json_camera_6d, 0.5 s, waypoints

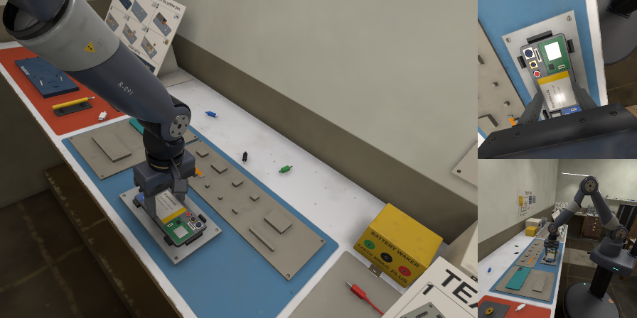R -156 95 620, -15 74 65, -71 38 -59, 61. Base. Camera 522, 14 -75 -65
{"arm": {"position": [-0.156, 0.095, 0.620], "rotation": [0.689, 0.550, -0.473, -0.710, 0.380, -0.592], "gripper": 0.061}, "base": [0.000, 0.000, 0.000]}

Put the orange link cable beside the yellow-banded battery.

{"arm": {"position": [-0.145, 0.054, 0.625], "rotation": [0.677, 0.556, -0.482, -0.721, 0.372, -0.585], "gripper": 0.022}, "base": [0.000, 0.000, 0.000]}
